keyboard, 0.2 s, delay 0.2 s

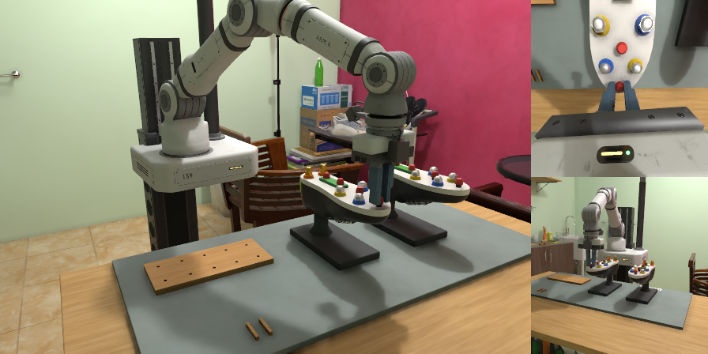R 209 264 709, 0 100 2, 85 -1 53, 14. Base. Camera 445, -1 30 95, 100 2 0

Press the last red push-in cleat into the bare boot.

> z15
